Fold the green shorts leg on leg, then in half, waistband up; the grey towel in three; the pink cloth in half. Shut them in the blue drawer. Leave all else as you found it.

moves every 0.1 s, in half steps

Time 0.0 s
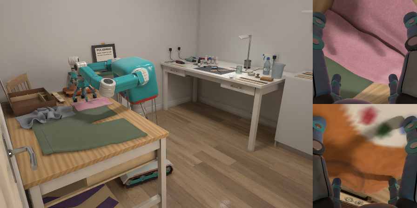C522 R337639707501600501545500411126t500427623i572500623m500572623r428500623e332615773 L374635630500600500454501589126t500573623i573500623m500427623r427500623e426606586

R502496501 L502496501
R502496501 L502496501
R502490501e502492501 L502490501e502492501
R502482501e502484501 L502482501e503482502
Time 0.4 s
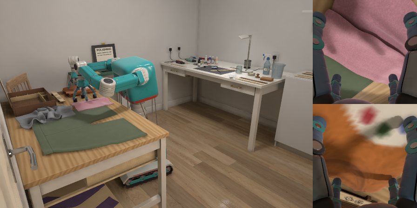C522 R337638707501600501545500411126t500427623i572500623m500572623r428500623e332614773 L374633630500600500454501589126t500573623i573500623m500427623r427500623e426605586

R502476501e503478502 L502476501e503476502
R502472501e503472502 L502470501e505472503
R502464501499500502500e505464503 L502464501e505464503
R503458502e506460501 L503458502499500502500e505458503
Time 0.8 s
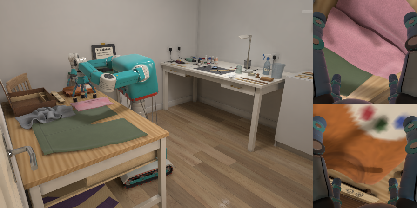C522 R337631707500600500545500411126t500427623i572500623m500572623r428500623e333608773 L374627630500600500454501589126t500573623i573500623m500427623r427500623e427598587

R502452501e506456501 L502452501e505454503
R502448501e505452499 L502448501e504452505
R502450501e505454499 L502450501e504454505
R502456501e506458501 L502458501e504456505
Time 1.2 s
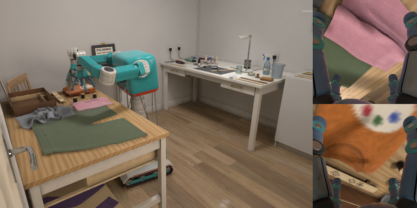C522 R337621707500600500545500411126t500427623i572500623m500572623r428500623e335598773 L374616631500600499454501589126t500573623i573500623m500427623r427500623e428588588

R502454501e506456501 L502456501e505454503
R502454501e504454500 L502454501e504454505
R502458501e504458500 L502458501e502458504
R502462501e504462500 L502462501e503462502
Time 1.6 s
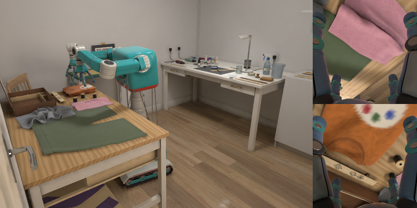C522 R337612707500600500545500411126t500427623i572500623m500572623r428500623e336589774 L374608631500600499454501589126t500573623i573500623m500427623r427500623e428578589

R502462501e504464500 L500462500e503462502
R502462501e504462500 L502462501e503462502
R502458501e504458500 L502458501e503460502
R502458501e504458500 L502456501e503458502
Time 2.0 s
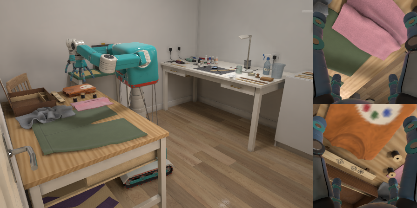C522 R337604707500600500545500411126t500427623i572500623m500572623r428500623e337580774 L374600631500600499454501589126t500573623i573500623m500427623r427500623e429570589

R502456501e504458500 L502454501e503456502
R502452501e503454499 L502454501e503454502
R500460500e503462499 L502462501e503462502
R500460500e503462499 L503460499e502462501
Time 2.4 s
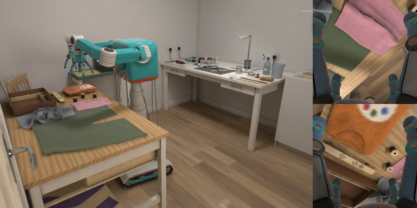C522 R337597707500600500545500411126t500427623i572500623m500572623r428500623e337571774 L374592631500600499454501589126t500573623i573500623m500427623r427500623e430561590

R502460501e503462499 L502460501e502462501
R502458501500500500500e503462499 L502458501e501462503
R502460501e503462499 L502460501e501462503
R502458501e503460499 L502458501e502458501
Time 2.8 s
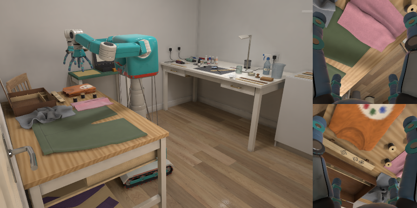C522 R337587707501600500545500411126t500427623i572500623m500572623r428500623e338563774 L374583630500600499454501589126t500573623i573500623m500427623r427500623e430552590

R502458501e502460501 L502458501e502458501
R502460501e502464501 L502460501e502462501
R502462501e503464499 L502462501e502464501
R503456499e503458499 L502456501e501458503
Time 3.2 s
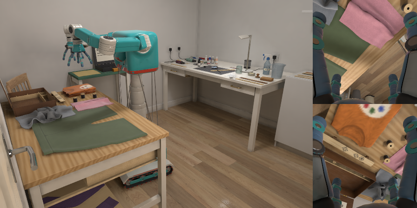C522 R337579707501600500545500411126t500427623i572500623m500572623r428500623e338555774 L374575630500600499454500589126t500573623i573500623m500427623r427500623e431544590

R502452501e503454499 L502452501e501454503
R503452502e502456501 L502452501e502454501
R502454501e502456501 L502454501e502454501
R502454501e501456498 L502454501e502454501
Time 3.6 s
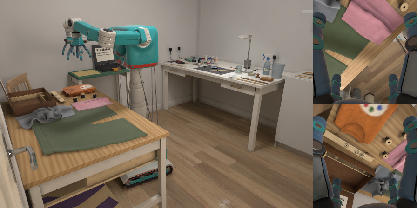C522 R337570707501600500545500411126t500427623i572500623m500572623r428500623e339545774 L374565631500600499454501589126t500573623i573500623m500427623r427500623e431534591

R502456501e501460498 L502456501e500458500
R502456501e500460500 L502456501e500458500
R502460501e500462500 L502458501e500462500
R502464501e500466500 L502462501e500466500
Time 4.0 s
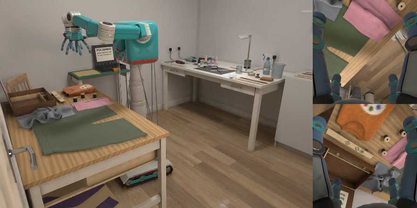C522 R337561707501600500545500411126t500427623i572500623m500572623r428500623e339536774 L374557630500600499454501589126t500573623i573500623m500427623r427500623e431525591

R502464501e501468498 L502464501e500468500
R502458501e501464498 L502460501e500462500
R503452502e500458500 L503454502e500456500
R503458502e500460500 L503456502e500460500
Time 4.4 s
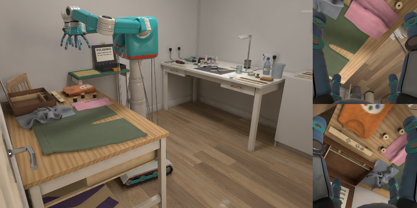C522 R337554707501600500545500411126t500427623i572500623m500572623r428500623e339528774 L374549630500600499454501589126t500573623i573500623m500427623r427500623e431516591

R502460501e500462500 L502458501501500498500e500462500
R502460501e501464498 L502460501e500462500
R502458501e501460498 L502458501500500500500e500458500
R502458501e500460500 L502460501e501458498
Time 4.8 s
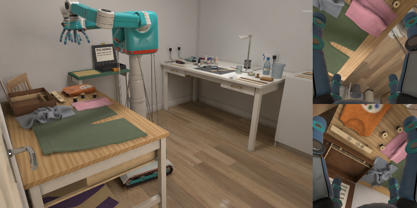C522 R337545707501600500545500411126t500427623i572500623m500572623r428500623e339520774 L374540630500600500454500589126t500573623i573500623m500427623r427500623e431508591

R502464501500500500500e500462500 L502464501e501462498
R502472501e500472500 L502470501e501470498
R502478501e500480500 L502478501e501478498
R503482502e500488500 L504484500e501486498
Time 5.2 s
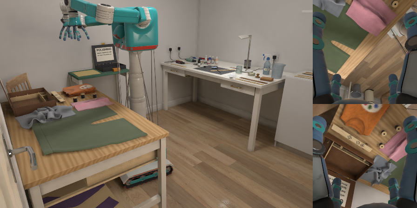C522 R337540707501600500545500411126t500427623i572500623m500572623r428500623e339514774 L374535630500600500454500589126t500573623i573500623m500427623r427500623e431501591

hold
L502494501
hold
hold
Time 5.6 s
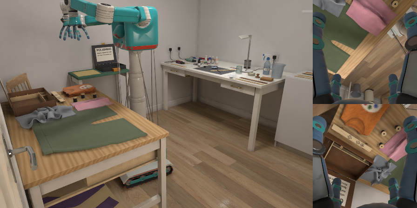C522 R337539707501600500545500411126t500427623i572500623m500572623r428500623e339513774 L374535630500600500454500589126t500573623i573500623m500427623r427500623e431500591

hold
E501500
E515498
E542494
E575489
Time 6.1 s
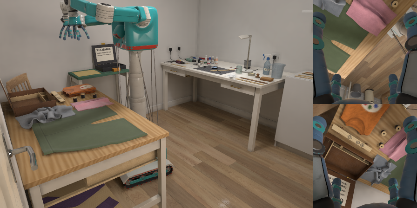C522 R337539707501600500545500411126t500427623i572500623m500572623r428500623e339513774 L374535630500600500454500589126t500573623i573500623m500427623r427500623e431500591

E598485
E602484
E583487
E551492
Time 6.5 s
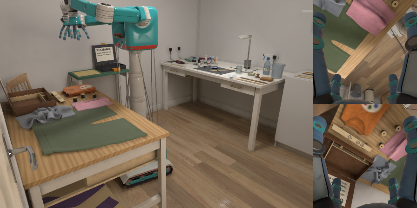C522 R337539707501600500545500411126t500427623i572500623m500572623r428500623e339513774 L374535630500600500454500589126t500573623i573500623m500427623r427500623e431500591

hold
L503496501
hold
hold
hold
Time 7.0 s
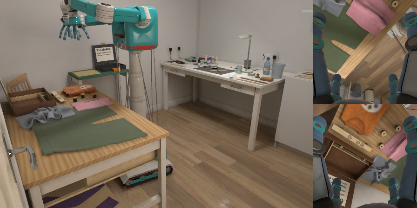C522 R337539707501600500545500411126t500427623i572500623m500572623r428500623e339513774 L374535630500600500454500589126t500573623i573500623m500427623r427500623e431500591

hold
hold
B500500504
B499500510
B498500518
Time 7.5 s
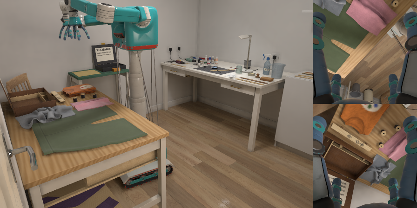C522 R337539706501600500546500411126t500427623i572500623m500572623r428500623e339513773 L375535629501600500453501588126t500573623i573500623m500427623r427500623e433500591

R504496500 B497500525
L505496502 B496501530
B496502535
L502498499 B495504541
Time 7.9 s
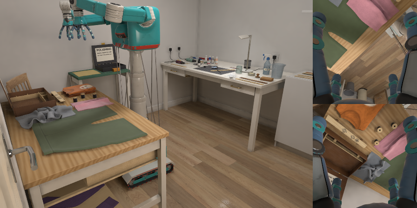C522 R340539698501600500553500415126t500427623i572500623m500572623r428500623e335513765 L384534625500600500446501584126t500573623i573500623m500427623r427500623e444500591

R501498497 B494505547
B494506555
L504496500 B493508561
B493510566
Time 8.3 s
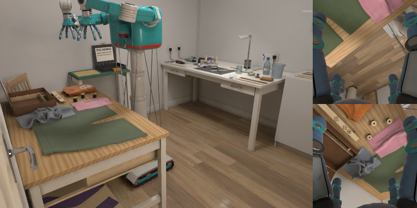C522 R346539683501600501565500424126t500427623i572500623m500572623r428500623e332513750 L401535618500600500434500575126t500573623i573500623m500427623r427500623e463500593

B492511573
B492513578
B491515583
R502496500 L502496500 B491518588
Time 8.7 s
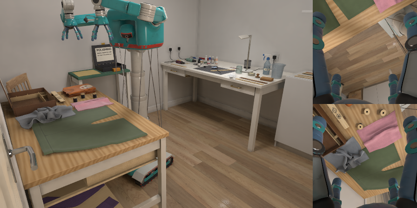C522 R356539666501600501579500438126t500427623i572500623m500572623r428500623e329513730 L422535613500600500421500561126t500573623i573500623m500427623r427500623e488500600

B492520594
L502496500 B492522601
R502498498 B493524603
B494526609
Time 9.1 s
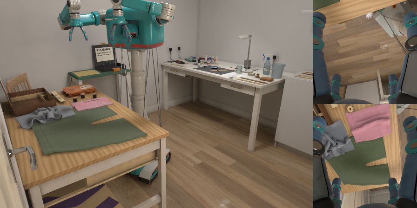C522 R371539651500600501589500455126t500427623i572500623m500572623r428500623e332513705 L446535611501600500410500544126t500573623i573500623m500427623r427500623e516500614

R502496500500498500500 B495529607
L502498498 B494532600
B494534599
B494537601
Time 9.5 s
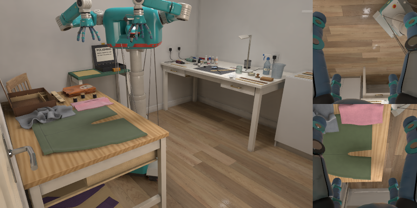C522 R396539631500600501599500485126t500427623i572500623m500572623r428500623e341513676 L480534616501600500401501515126t500573623i573500623m500427623r427500623e543500636

B494540599
R504498497 B494543592
B493545593
B493548586
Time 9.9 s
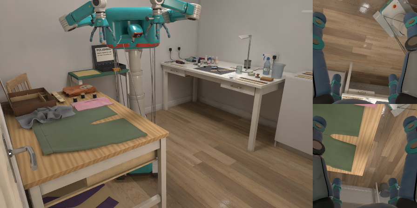C522 R421539621500600501600500509126t500427623i572500623m500572623r428500623e357513650 L506535626500600500400500491126t500573623i573500623m500427623r427500623e562500662

B493551582
B493554582
B494556572
B494559565
